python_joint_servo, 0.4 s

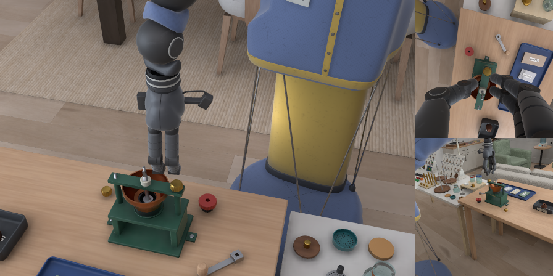R joints 125 31 -118 109 -72 25 146, 722 -135 242, 0 0 -100, 95 33 0, 24, tips 0 -24 176, 15 22 178, -15 23 179. Torso joints 583. Camera 1332 227 925, -68 -31 -67, -41 91 0
arm.servo_j([2.180, 0.534, -2.060, 1.910, -1.249, 0.433, 2.557])
arm.gripper.move(0.024)
arm.move_thumb(0.000, -0.024, 0.176)
arm.move_index(0.015, 0.022, 0.178)
arm.move_middle(-0.015, 0.023, 0.179)
torso.move(0.583)

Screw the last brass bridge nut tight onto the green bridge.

arm.servo_j([2.257, 0.610, -2.162, 1.955, -1.218, 0.443, 1.827])
arm.gripper.move(0.025)
arm.move_index(0.015, 0.023, 0.178)
arm.move_middle(-0.015, 0.024, 0.179)
